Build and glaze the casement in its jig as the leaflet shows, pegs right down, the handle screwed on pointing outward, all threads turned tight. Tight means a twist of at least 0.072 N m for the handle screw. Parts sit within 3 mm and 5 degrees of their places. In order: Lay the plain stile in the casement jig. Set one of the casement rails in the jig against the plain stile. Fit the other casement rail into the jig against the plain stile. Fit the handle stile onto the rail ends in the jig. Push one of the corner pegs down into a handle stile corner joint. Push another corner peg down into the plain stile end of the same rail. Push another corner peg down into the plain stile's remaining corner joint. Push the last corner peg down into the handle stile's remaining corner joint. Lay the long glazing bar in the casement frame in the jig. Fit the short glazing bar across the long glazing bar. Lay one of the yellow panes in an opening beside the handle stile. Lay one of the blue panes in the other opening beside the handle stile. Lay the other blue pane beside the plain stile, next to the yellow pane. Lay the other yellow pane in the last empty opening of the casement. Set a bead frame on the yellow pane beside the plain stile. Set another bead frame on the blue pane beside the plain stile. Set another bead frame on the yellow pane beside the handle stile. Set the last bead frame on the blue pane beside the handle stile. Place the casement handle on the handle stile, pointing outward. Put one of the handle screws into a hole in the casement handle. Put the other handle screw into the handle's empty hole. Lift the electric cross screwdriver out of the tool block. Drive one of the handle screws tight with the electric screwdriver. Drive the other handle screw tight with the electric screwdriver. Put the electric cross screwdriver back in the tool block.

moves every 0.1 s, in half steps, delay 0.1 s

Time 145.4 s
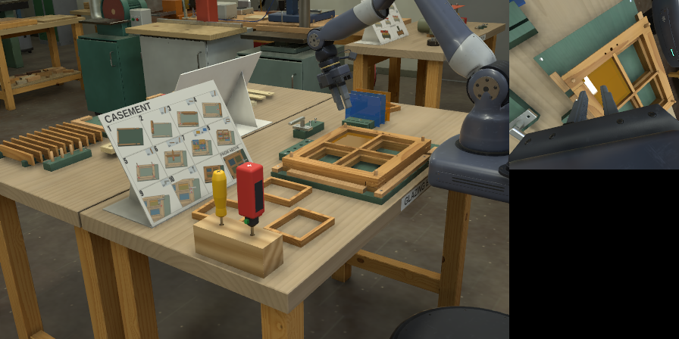C522 R565627691530593477549464420026e603527657

R544500600528564504500
R544500600527566507500
R544500600523564508500
R544500600522564510500
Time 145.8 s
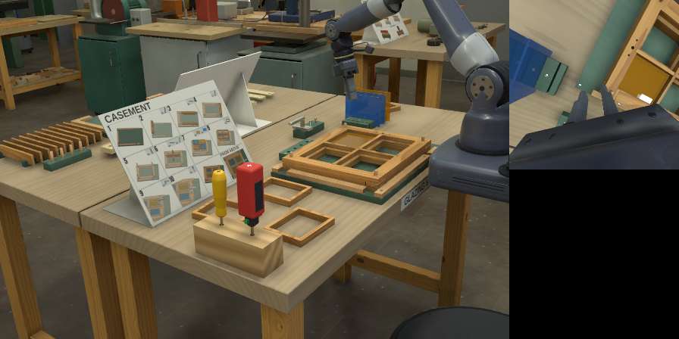C522 R574626712518597486505485401026e611526664

R540502593520562511500
R538500585517558509500
R532498572513548509500
R525500555509536508500
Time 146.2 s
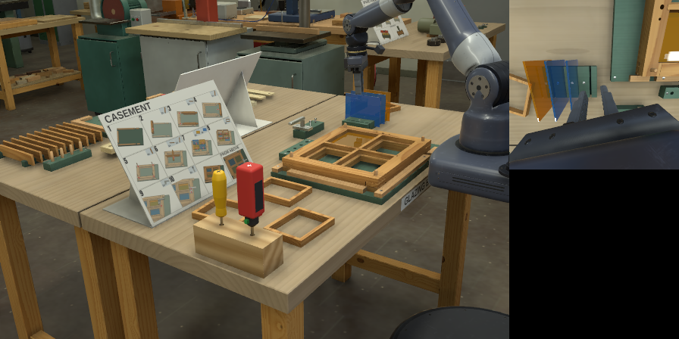C522 R583626734506600495459498409026e618528672

R517500537506526507500
R511498524506516505500
R505498511503508503500
hold
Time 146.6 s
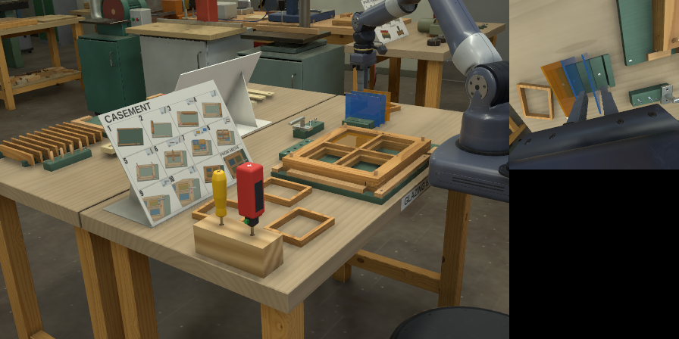C522 R587627743501600499441500419026e621530675

hold
hold
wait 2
R501498496
hold
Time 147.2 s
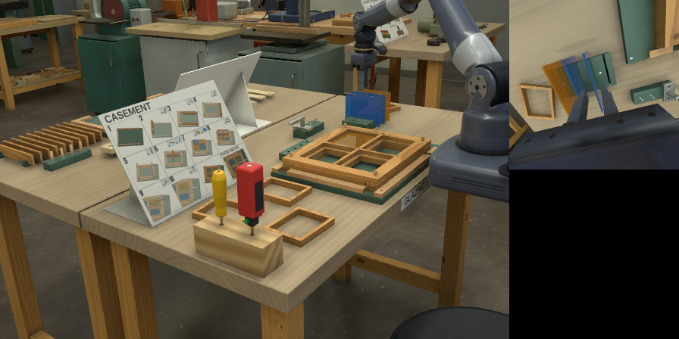C522 R588627743500600499440499420026e621530675

hold
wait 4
R502520499
R502540499
R502544499499500498500
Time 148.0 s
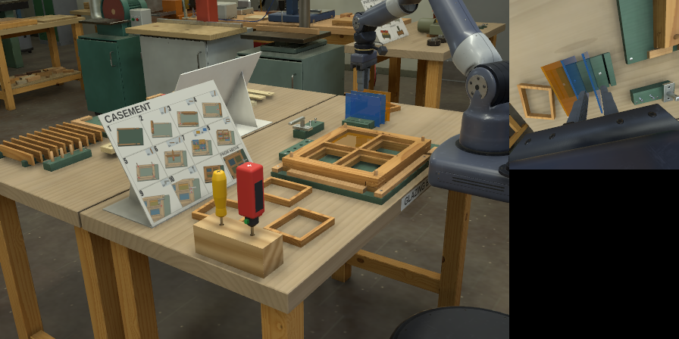C522 R587628743500600500440500420026e621530676

R502530499
R501516498
hold
hold
